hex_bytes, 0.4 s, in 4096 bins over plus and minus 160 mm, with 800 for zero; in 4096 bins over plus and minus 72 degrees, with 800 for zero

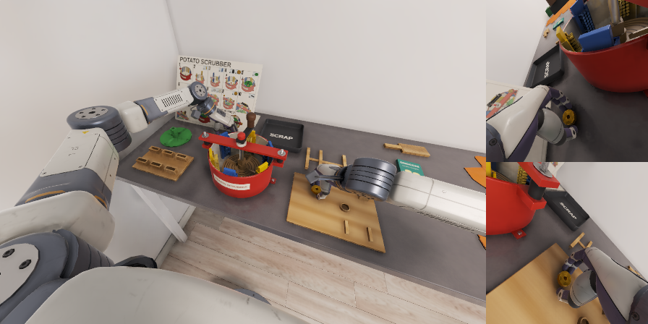R 247 456 303, 0 100 0, 7 0 100, 37, tips 15 21 124, 24 73 125, 6 73 125, -10 41 59, -21 40 54. L -76 463 584, 0 100 0, -100 0 2, 35, tips 15 -22 124, 24 -72 125, 6 -72 125, -10 -41 60, -22 -41 54. Base. Camera 479, 0 73 69, 100 0 0

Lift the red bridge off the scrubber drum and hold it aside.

8C88444A180080184D7F28007E280080081A8008008218008027FC82C7FC7FE8219008CD4917FF8026C17F58008248008007DC8008007DE8008018018117FE805821800800800
